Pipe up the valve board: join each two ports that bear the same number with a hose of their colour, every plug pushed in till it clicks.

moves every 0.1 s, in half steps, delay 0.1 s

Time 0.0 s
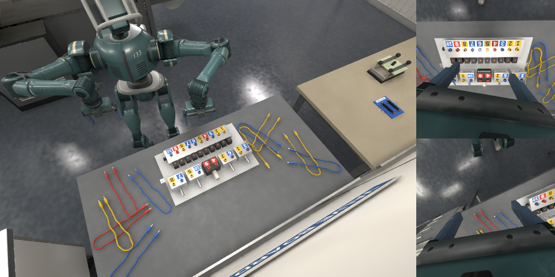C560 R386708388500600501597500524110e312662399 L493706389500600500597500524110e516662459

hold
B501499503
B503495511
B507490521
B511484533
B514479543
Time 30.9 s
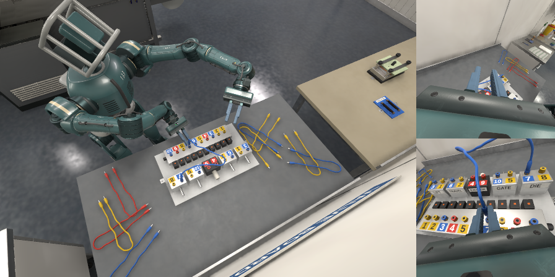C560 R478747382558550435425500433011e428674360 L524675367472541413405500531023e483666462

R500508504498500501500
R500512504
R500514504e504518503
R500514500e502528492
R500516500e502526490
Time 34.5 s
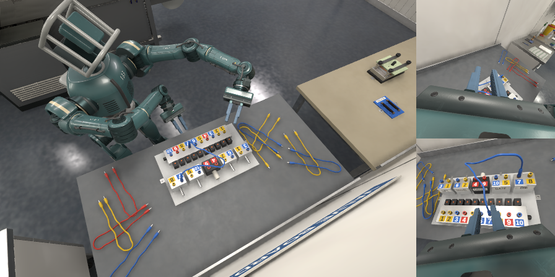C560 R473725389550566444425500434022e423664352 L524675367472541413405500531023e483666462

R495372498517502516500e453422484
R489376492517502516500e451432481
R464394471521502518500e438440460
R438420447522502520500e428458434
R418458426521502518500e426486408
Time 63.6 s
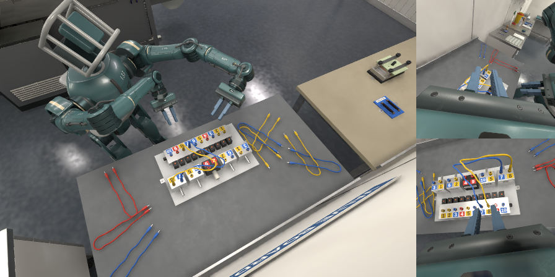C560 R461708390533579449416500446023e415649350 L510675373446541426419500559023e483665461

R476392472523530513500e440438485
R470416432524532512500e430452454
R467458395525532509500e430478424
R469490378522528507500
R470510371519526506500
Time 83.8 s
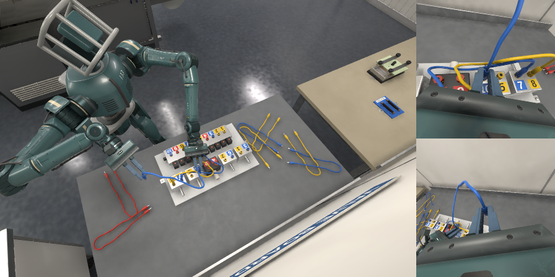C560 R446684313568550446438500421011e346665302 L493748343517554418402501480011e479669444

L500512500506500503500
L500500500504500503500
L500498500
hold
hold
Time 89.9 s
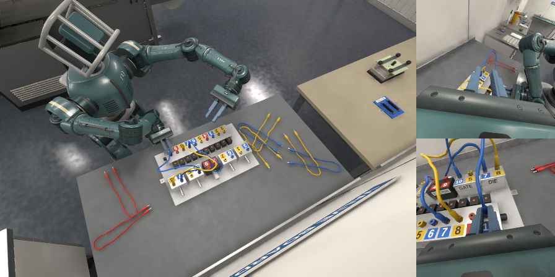C560 R454755370545546424414499449011e428679356 L504675370444541428421500562023e483665462

R498500508
R488486520502498499500
R483464527504498500500
R483448527509500504500
R488426520514500509500e482438480
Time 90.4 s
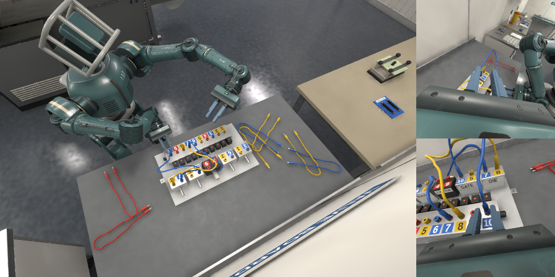C560 R452752374546548425415501448021e428678356 L504675370444541428421500562023e483665462

R492408511517498511500e466398475
R496390505520496512500e446366475
R497380504521494514500e426360472
R499372503521494514500e417386458
R499372503521492514500e419426446
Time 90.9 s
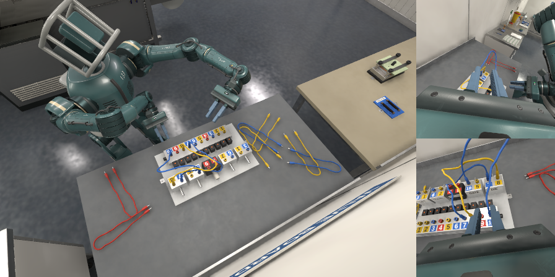C560 R451727377542563435416501446021e417651350 L504675370444540428421500562023e483665462

R496372497519490515500
R492376489518490513500
R477396460518490513500
R461422430517488516500
R447464404515488515500
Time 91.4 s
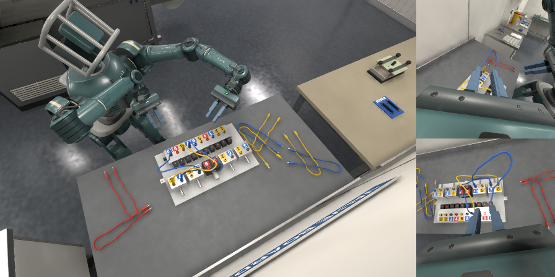C560 R448694374539578451421501439021e395638333 L504675370444540428421500562023e483665462

R440498392513490511500
R435522387512492510500e385564407
R436532389511492512500e379570422
R436540389512492514500
R436544389512490514500
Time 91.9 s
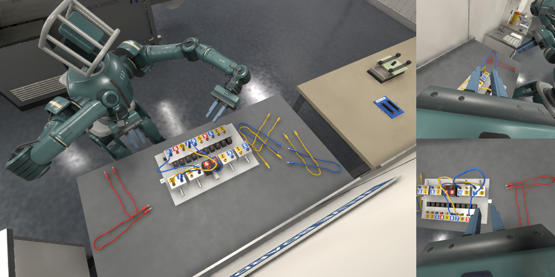C560 R433693347534588465427501432021e366651308 L504675370444541428421500562023e483665462

R435546392514490513500
R436548393513490516500
R436548393514490518500
R437550395513490516500
R437550395513488516500
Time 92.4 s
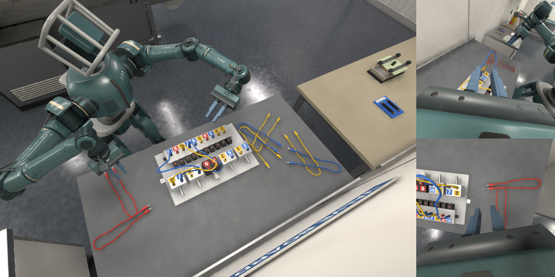C560 R416705318524595480433501425021e337674301 L504675370444541428421500562023e483665462

R436548393511488517500
R436548393511488517500
R436550393511490517500
R436550393511490517500
R438548392511488517500
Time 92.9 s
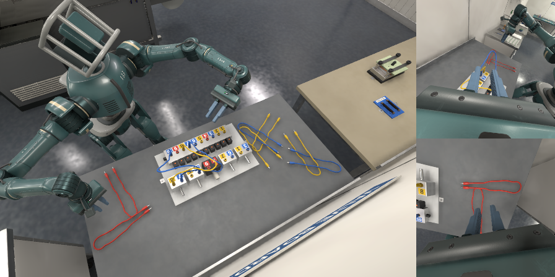C560 R398720288510599494441501419021e321686305 L504675370444541428421500562023e483665462

R439550394509488518500
R441556398509490518500
R448572410509490518500
R459590427509490518500
R475606452506490515500
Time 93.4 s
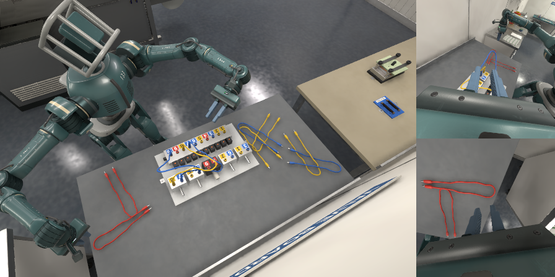C560 R382736262495600505449502414021e325686303 L504675370444541428421500562023e483665462

R490610476504492512500e535500488 Le500500500
R499594494502496508500
R503568496500498504500
R502544499501498502500
R503520501
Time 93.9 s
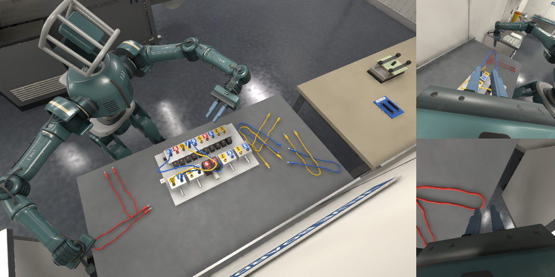C560 R379758258486599508453501412021e331687301 L504675370444541428421500562023e483665462

R501506502500500500500
hold
hold
R501514506500502500500
R501528511
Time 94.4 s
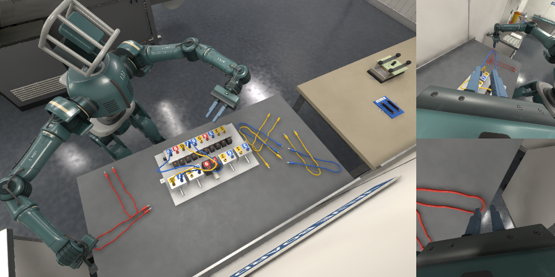C560 R379761258485599509453501412021e332687301 L504675370444541428421500562023e483665462

R500538509
R502536504500502500500
R501528502
R500516500
hold
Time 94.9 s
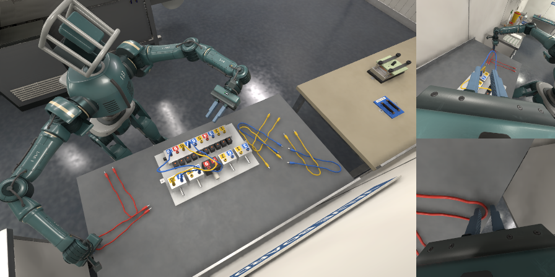C560 R379769260485598509452501412021e333689301 L504675370444541428421500562023e483665462

R500504500
hold
hold
R499504498500500500479 L502500499500500500509
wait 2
R503504505
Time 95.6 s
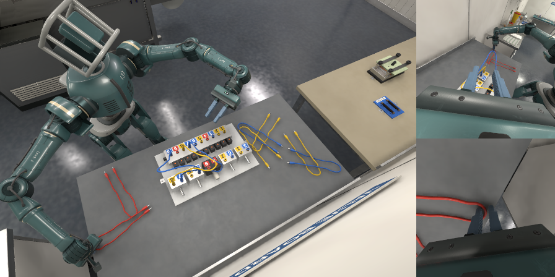C560 R379769259485599508452500413007e333689301 L504675370444541428421500562032e483665462

hold
hold
R502496504
R502482504
R502458504499500498500
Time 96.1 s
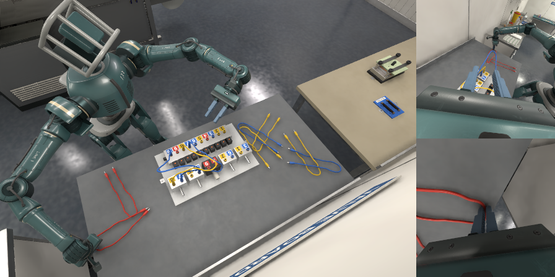C560 R379769259485599509452500412005e333689301 L504675370444541428421500562032e483665462

R505440509498500496500
R511430517495500491500
R518430525493500488500
R521430532492500486500
R523430535492500484500
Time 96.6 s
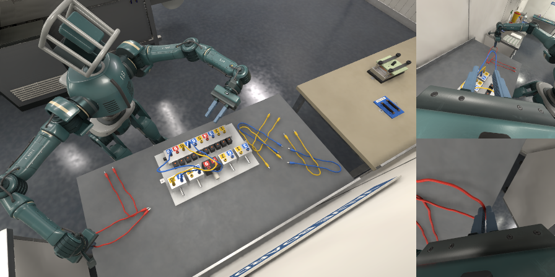C560 R381754263491599505452500412005e326687303 L504675370444540428421500562032e483665462

R525426539491502482500
R525424539490502481500
R526422540490502481500
R529418541490500481500
R530414543490500481500
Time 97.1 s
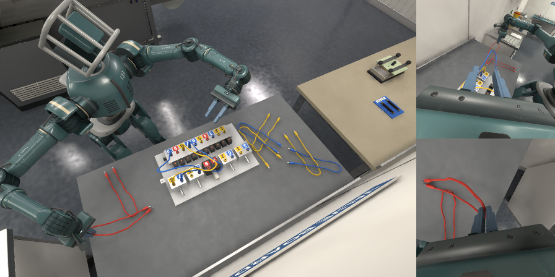C560 R388735272507600496451500413005e317688307 L504675370444540428421500562032e483665462

R530410543490502478500
R531408545489502479500
R532404547488502477500
R533400548488500477500
R534396550489500479500
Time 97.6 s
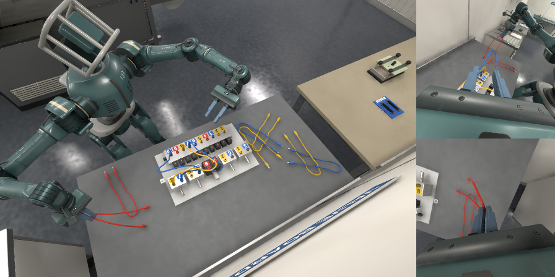C560 R396711284526595485450500413005e315688308 L504675370444541428421500562032e483665462

R534394550490500481500
R534390550490502481500 L500500500
R532388551490502481500e542458485 L493490504
R532386551489500483500e547446486 L478472510496498502500
R532386551489500483500e550436492 L458448520495496503500
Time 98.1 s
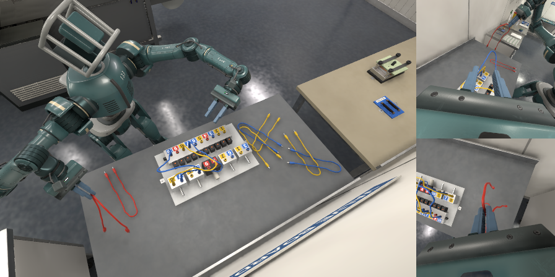C560 R405682297543587475449501414005e323681305 L504675370443541428421500562032e483664463

R530384552492502484500 L443426528494496506500
R530384552492502484500 L434412533492496506500
R530384552492500484500 L431412532490496507500
R532386551490500485500 L443428528492498506500
R532386551490500485500e550418526 L460448519e486478533
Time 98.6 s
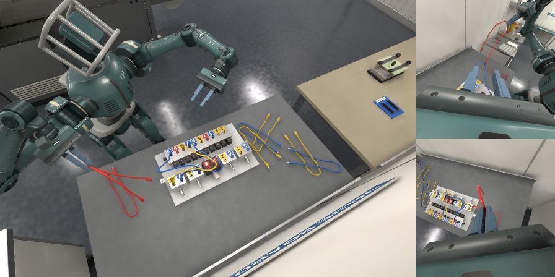C560 R413652311554578468448501414005e337663304 L490656377445533424419500558032e481657480

R531386549492502486500e534412538 L479472511498500501500
R530388548492502486500e531416545
R524406541492500486500e528436540 L498498501498500501500
R520436528493500490500
R510464515
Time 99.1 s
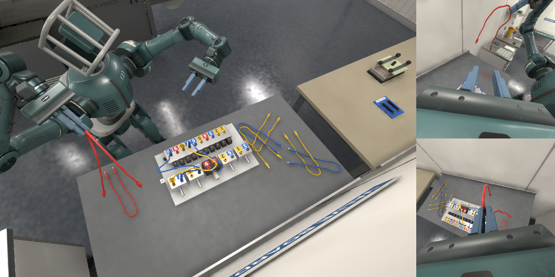C560 R421622324563567462448501415005e348640315 L484649380445530422419500558032e479654485

hold
R501498502499500498500
hold
hold
hold
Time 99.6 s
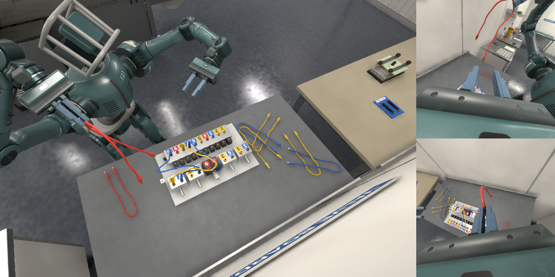C560 R422619325564566461448500415005e349639315 L484649380445530422419500558032e479654485

hold
hold
hold
hold
hold
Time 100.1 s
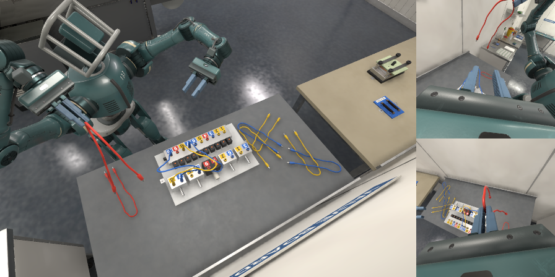C560 R422619325564566461448500415005e349639315 L484649380445530422419500558032e479654485

hold
hold
hold
hold
hold
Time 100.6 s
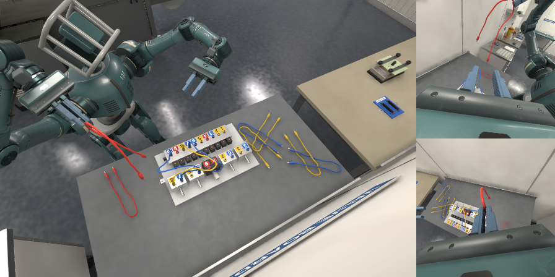C560 R422619325564566461448500415005e349639315 L484649380445530422419500558032e479654485

hold
hold
hold
hold
hold
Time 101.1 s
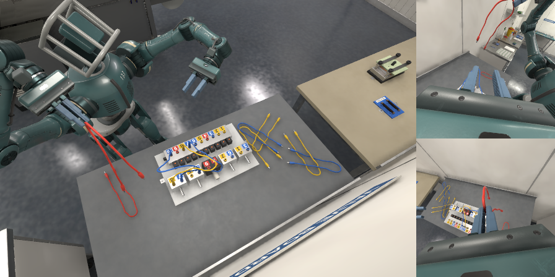C560 R422619325564566461448500415005e349639315 L484649380445530422419500558032e479654485

hold
hold
hold
hold
hold
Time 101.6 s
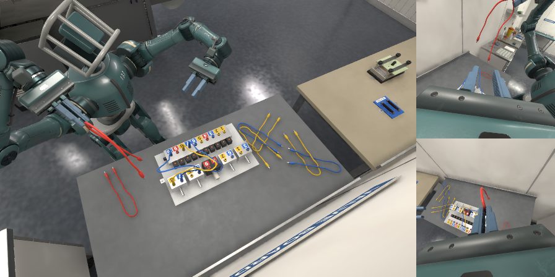C560 R422619325564566461448500415005e349639315 L484649380445530422419500558032e479654485

hold
hold
hold
hold
hold
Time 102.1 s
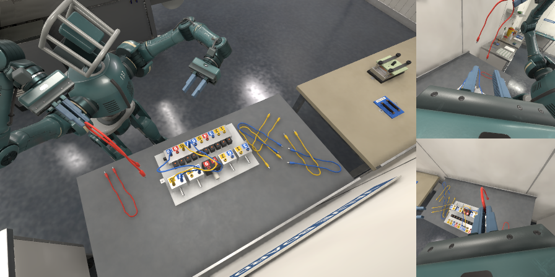C560 R422619325564566461448500415005e349639315 L484649380445530422419500558032e479654485

hold
hold
hold
hold
hold
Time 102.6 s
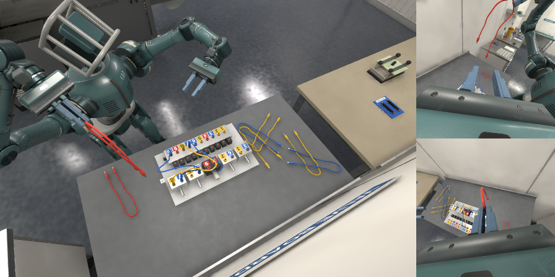C560 R422619325564566461448500415005e349639315 L484649380445530422419500558032e479654485

hold
hold
hold
hold
hold
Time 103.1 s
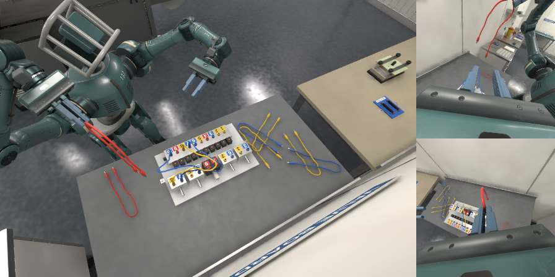C560 R422619325564566461448500415005e349639315 L484649380445530422419500558032e479654485

hold
hold
hold
hold
hold
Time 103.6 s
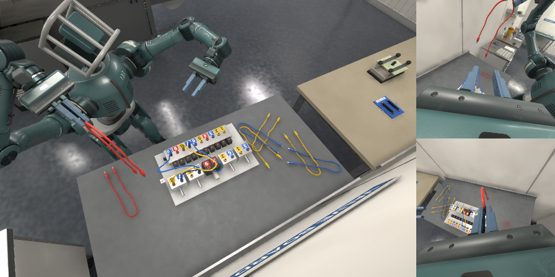C560 R422619325564566461448500415005e349639315 L484649380445530422419500558032e479654485

hold
hold
hold
hold
hold
L484508483504498498500
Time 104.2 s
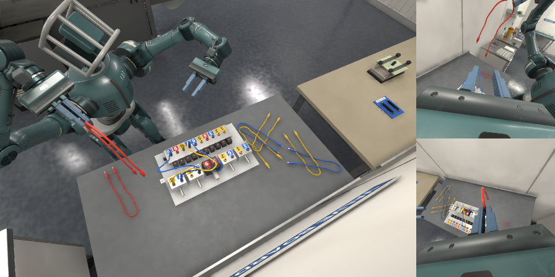C560 R422619325564566461448500415005e349639315 L484649380445530422419500558032e479654485

L467520463505496497500
L444534437509496495500
L431544421510494493500e491476462
L424548413511492492500e486468453
L423548414511492492500e483468443
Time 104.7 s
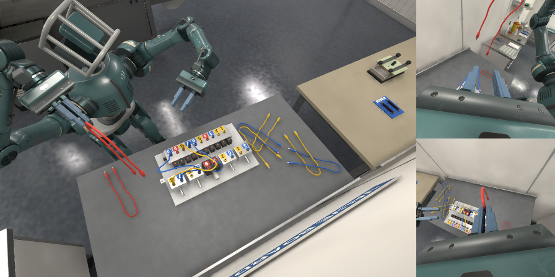C560 R422619325564566461447500415005e349639315 L472657366449538423416500555032e478651480

L424548416514492492500e479468434
L424550416512494493500e473470428
L425548415512494493500
L425550415512494493500
L431550417508494494500
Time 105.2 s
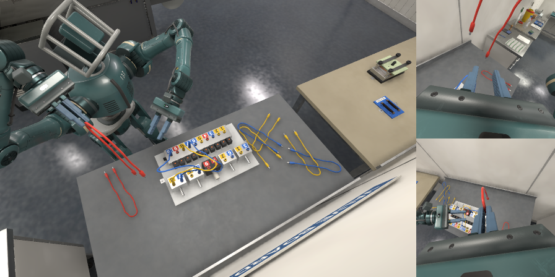C560 R422619325564566461448500415005e349639315 L450671341457551425413499550032e470642457

L440552421506494494500
L456544435
L469532451
L485520472
L493508488
